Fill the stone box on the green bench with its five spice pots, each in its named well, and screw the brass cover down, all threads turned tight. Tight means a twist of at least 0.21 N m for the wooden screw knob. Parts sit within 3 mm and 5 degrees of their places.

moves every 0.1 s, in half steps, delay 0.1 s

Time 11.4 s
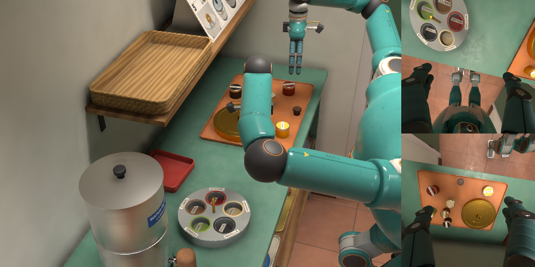C538 R574714618501600500483500402126t500425646i512574647m488574647e641679638 L532723520500600501516499599126t500575645i512426647m488426647e529677446

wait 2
R500502500500498500500
R497502499500496500500
R497504499500494500500
R497506497497492499500
R494508496497490499500
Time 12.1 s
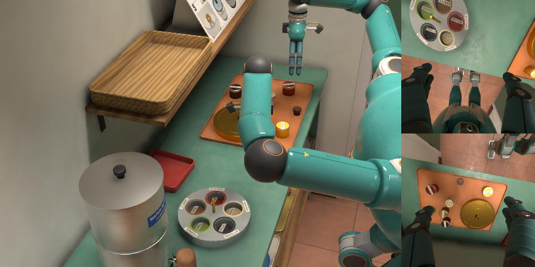C538 R573715617501600499487500401126t500425646i512574647m488574647e640679638 L532723520500600501516499599126t500575645i512426647m488426647e529677446

R494508496497488499500e490508502
R494508496499486498500e489512505
R491510495500482500500e488508503
R491512493498480501500e490506502
R491514493497478499500e487506501
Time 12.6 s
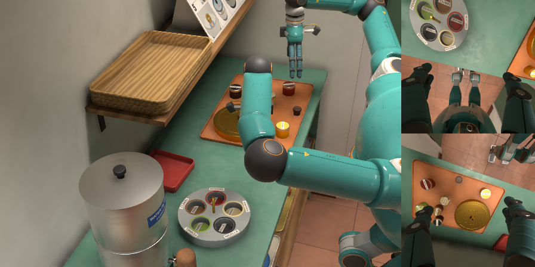C538 R571718616502600498502498400126t500425646i512574647m488574647e638681639 L532723520500600501516499599126t500575645i512426647m488426647e529676446

R488512492497476499500e486506502
R488514492499476498500e484508502
R488512492499474498500e486504502
R488512492499472498500e485500500
R486512493499470498500e483502500
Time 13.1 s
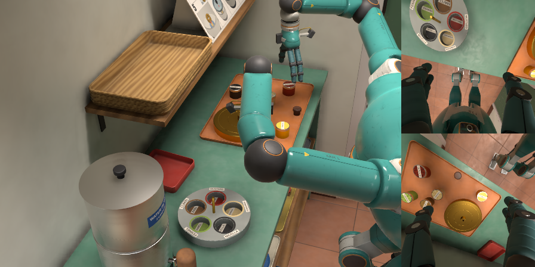C538 R568721613505600497529496404126t500425646i512574647m488574647e633682639 L532723520500600501516499599126t500575645i512426647m488426647e529677446

R484512493500468500500e480502499
R484512493500466500500e482498499
R486512493499466498500e484496498
R487510495501466497500e484494498
R486508497502466499500e483492496
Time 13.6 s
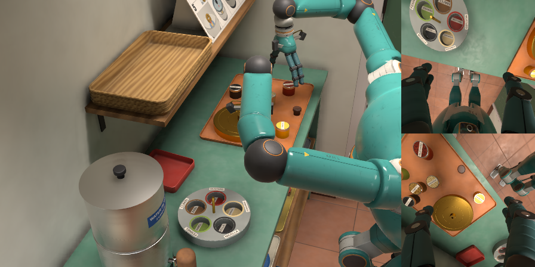C538 R564725612507600499556495417126t500425646i512574647m488574647e628682639 L532723520500600500516499599126t500575645i512426647m488426647e529677446

R485506500502466499500e485490495
R487506501504466498500
R489502505504466498500
R490500506504466498500
R491500510506466498500e491486495
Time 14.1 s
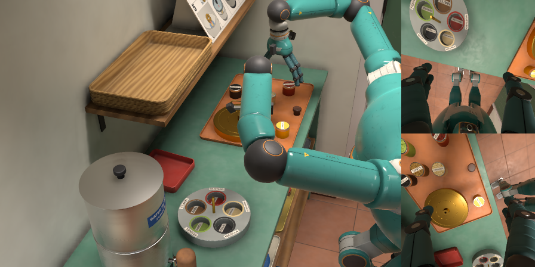C538 R560726613508600504581496442126t500425646i512574647m488574647e625679637 L532723520500600501516499599126t500575645i512426647m488426647e529677446

R493498514506466498500e495488493
R494496517503468497500e498490494
R495494519503470497500e504474490
R498492520504470498500e510466487
R501488528506466498500e517466489
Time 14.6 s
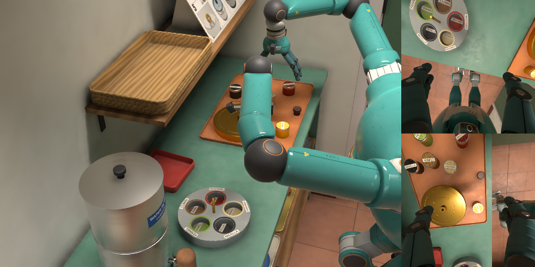C538 R559725617509599510594495466126t500425646i512574647m488574647e624675636 L532723520500600500516499599126t500575645i512426647m488426647e529677446

R504486537506464498500e521468489
R509488537503468497500e522476491
R509490533501474497500e521484494
R511492532501478497500e522488495
R513492531501478497500e523492497
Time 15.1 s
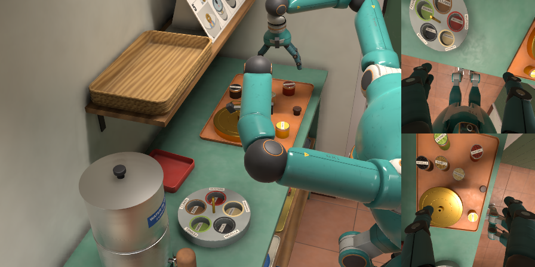C538 R561722627508599514599493492126t500425646i512574647m488574647e629669634 L532723520500600501516499599126t500575645i512426647m488426647e529677446

R515492531500478500500e524492497
R515494531500480500500e526494496
R517498530497482499500e524498497
R518500529497482499500e525502498
R520500528497482499500e526502500
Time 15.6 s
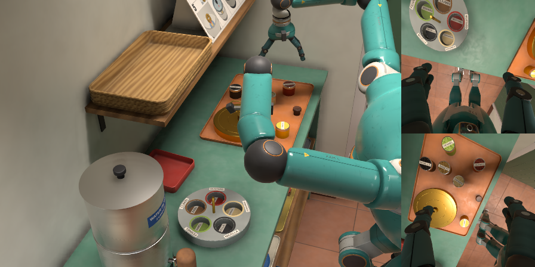C538 R565721634506599513599493509126t500425646i512574647m488574647e637668633 L532723520500600501516499599126t500575645i512426647m488426647e529677446

R519502527496484500500e526504500
R518504523494484500500e524508501
R519506520494484500500e524510501
R518506518496486500500e522508500
R516508517496486502500e520510501
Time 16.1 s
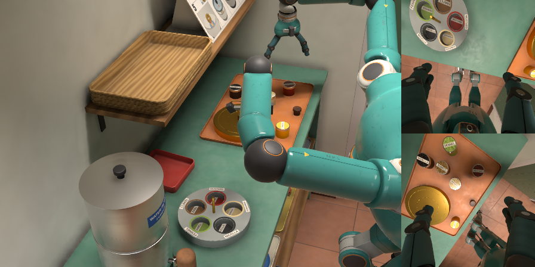C538 R571722640504600509597494525126t500425646i512574647m488574647e643670633 L532723520500600501516499599126t500575645i512426647m488426647e529677445

R515510516494488502500e520512501
R514510514494488502500e518512501
R513510510494488500500e518512501
R512510508494490500500e513510501
R509510507496492502500e512512502
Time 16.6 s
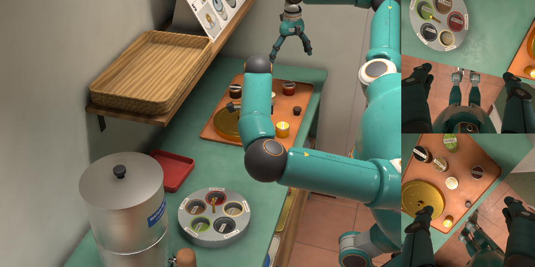C538 R575725644501600503593498537126t500425646i512574647m488574647e648673633 L532723520500600501516499599126t500575645i512426647m488426647e529677446

R509510505496492502500e511508500
R508508503496494502500e509508501
R506506504498494501500e507508501
R503506503498496501500e504506500
R503506501498498501500
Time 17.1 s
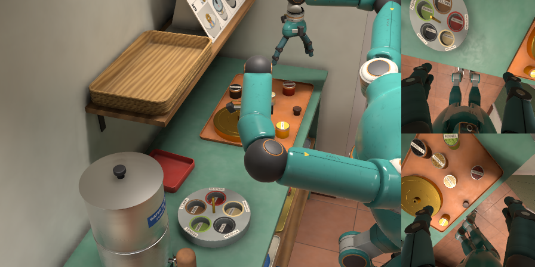C538 R576727645500600501591500542126t500425646i512574647m488574647e650675633 L532723520500600501516499599126t500575645i512426647m488426647e529677446

hold
hold
hold
R501510513t500504500i500496500m500496500 L501500480500496500500
R503522523t500512500i500488500m500488500 L501498454500490500500
R503530529 L501496424500480500500
